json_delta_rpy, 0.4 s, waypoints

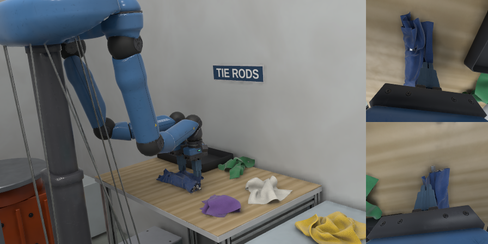R 446 -67 924, 0 0 -100, -100 2 0, 2. L 451 47 924, 0 -1 -100, 100 -2 0, 2. Base. Camera -632 -1452 1544, 58 78 -22, 79 -61 -9

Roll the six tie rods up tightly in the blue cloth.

{"right": {"position": {"x": 7.3, "y": 0.1, "z": 24.6}, "grip": 0.05}, "left": {"position": {"x": 6.7, "y": -0.7, "z": 24.0}, "rotation": {"roll": 0.1, "pitch": 0.0, "yaw": 0.0}, "grip": 0.03}}
